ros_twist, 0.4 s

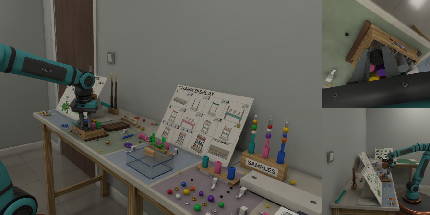R 418 105 873, 12 12 -98, -70 71 0, 24. Base. Camera -104 -912 1233, 69 68 -23, 71 -70 5

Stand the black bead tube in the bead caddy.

twist: {linear: {x: 0.000, y: 0.000, z: -0.006}, angular: {x: 0.00, y: 0.00, z: 0.00}}
gripper: {position: 0.000}
cmd_vel: {linear: {x: 0.000, y: 0.000}, angular: {z: 0.000}}
